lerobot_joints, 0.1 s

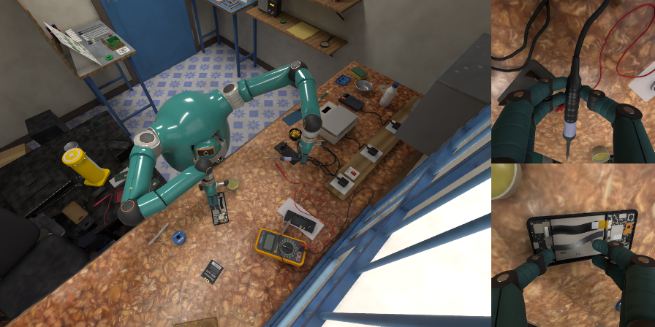R joints 97 59 -73 135 -94 92 -56, 349 -130 30, 19 -9 -98, 87 -44 21, 50, tips 0 -34 146, 12 33 147, -12 33 147. L joints 117 82 -97 100 -68 82 -7, 473 302 112, 4 -5 -100, 69 -72 6, 14, tips 0 16 145, 12 -14 146, -12 -15 146. Torso joints 471. Base. Camera 803 -259 1054, -43 31 -85, 62 78 -4
{"right_j1.pos": 97.5, "right_j2.pos": 58.5, "right_j3.pos": -72.9, "right_j4.pos": 134.6, "right_j5.pos": -93.7, "right_j6.pos": 92.3, "right_j7.pos": -56.0, "right_grip.pos": 40, "right_thumb_x.pos": 0.0, "right_thumb_y.pos": -34.0, "right_thumb_z.pos": 145.6, "right_index_x.pos": 11.5, "right_index_y.pos": 32.8, "right_index_z.pos": 146.7, "right_middle_x.pos": -11.5, "right_middle_y.pos": 32.9, "right_middle_z.pos": 146.8, "left_j1.pos": 117.0, "left_j2.pos": 81.8, "left_j3.pos": -97.4, "left_j4.pos": 100.0, "left_j5.pos": -67.9, "left_j6.pos": 81.7, "left_j7.pos": -7.3, "left_grip.pos": 11, "left_thumb_x.pos": 0.0, "left_thumb_y.pos": 15.7, "left_thumb_z.pos": 144.9, "left_index_x.pos": 11.5, "left_index_y.pos": -14.5, "left_index_z.pos": 146.2, "left_middle_x.pos": -11.5, "left_middle_y.pos": -15.3, "left_middle_z.pos": 146.4, "t1.pos": 470.6, "forward.pos": 0.0, "left.pos": 0.0, "turn_left.pos": 0.0}

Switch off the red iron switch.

{"right_j1.pos": 98.8, "right_j2.pos": 58.8, "right_j3.pos": -71.9, "right_j4.pos": 134.6, "right_j5.pos": -91.9, "right_j6.pos": 93.1, "right_j7.pos": -56.0, "right_grip.pos": 42, "right_thumb_x.pos": 0.0, "right_thumb_y.pos": -36.1, "right_thumb_z.pos": 146.3, "right_index_x.pos": 11.5, "right_index_y.pos": 33.4, "right_index_z.pos": 146.7, "right_middle_x.pos": -11.5, "right_middle_y.pos": 32.6, "right_middle_z.pos": 146.7, "left_j1.pos": 116.4, "left_j2.pos": 82.4, "left_j3.pos": -100.1, "left_j4.pos": 91.1, "left_j5.pos": -65.1, "left_j6.pos": 86.0, "left_j7.pos": -17.7, "left_grip.pos": 0, "left_thumb_x.pos": 0.0, "left_thumb_y.pos": -8.4, "left_thumb_z.pos": 132.8, "left_index_x.pos": 11.5, "left_index_y.pos": 5.6, "left_index_z.pos": 137.6, "left_middle_x.pos": -11.5, "left_middle_y.pos": 4.9, "left_middle_z.pos": 138.2, "t1.pos": 470.0, "forward.pos": -0.1, "left.pos": 0.1, "turn_left.pos": 0.0}
